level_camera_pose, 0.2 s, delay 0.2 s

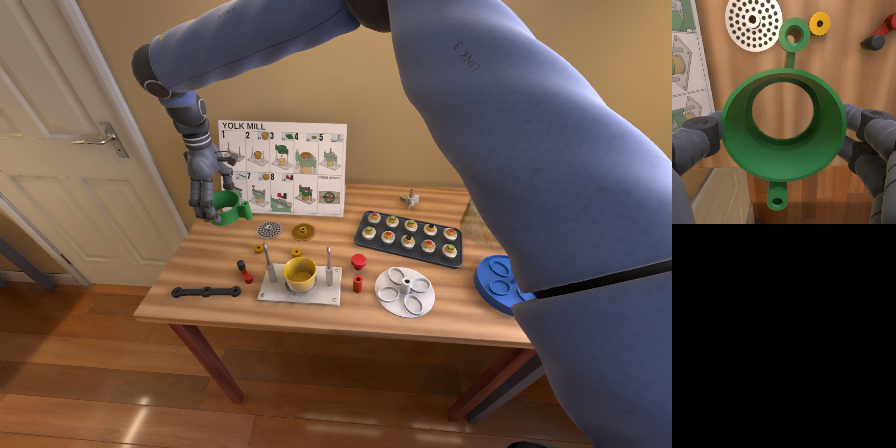R -327 481 617, 0 100 0, -15 0 -99, 94, tips 0 -60 176, 15 56 178, -15 56 178. Base. Camera 619, 0 67 74, 100 0 0
R418620404500600500485500401094t500500500i500500500m500500500 B500500500

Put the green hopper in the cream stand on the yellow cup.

R436607392500600499487500401079t500515500i500486499m500486499
